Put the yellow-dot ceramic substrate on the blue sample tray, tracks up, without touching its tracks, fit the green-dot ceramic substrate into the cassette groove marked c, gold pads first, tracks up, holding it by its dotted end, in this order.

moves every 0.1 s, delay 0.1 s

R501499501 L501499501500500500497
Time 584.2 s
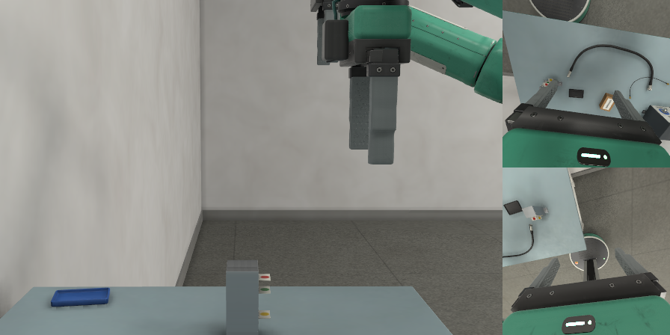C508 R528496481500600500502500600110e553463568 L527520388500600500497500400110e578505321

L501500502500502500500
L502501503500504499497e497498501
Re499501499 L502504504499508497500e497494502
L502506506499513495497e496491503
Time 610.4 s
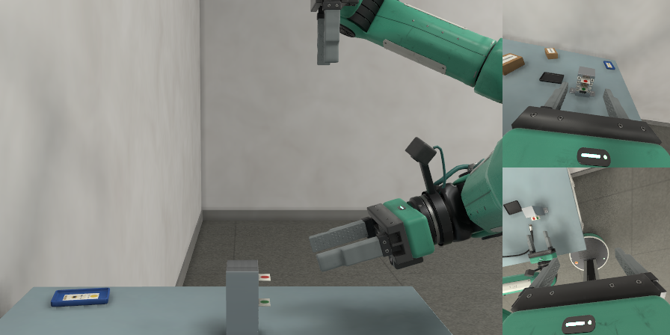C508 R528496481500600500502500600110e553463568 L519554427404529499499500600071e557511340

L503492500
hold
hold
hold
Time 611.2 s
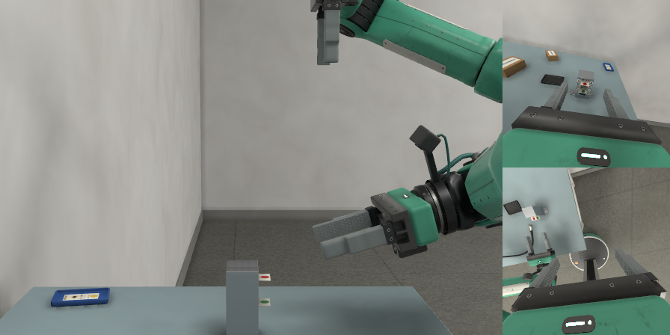C508 R528496481500600500502500600110e553463568 L520552427404529499499500600071e558509339

hold
hold
hold
hold
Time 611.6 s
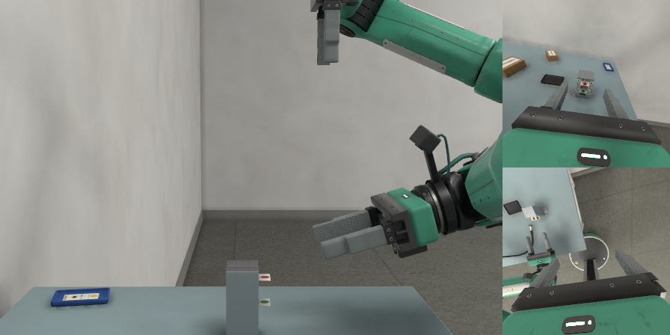C508 R528496481500600500502500600110e553463568 L520552427404529499499500600071e558509339

done
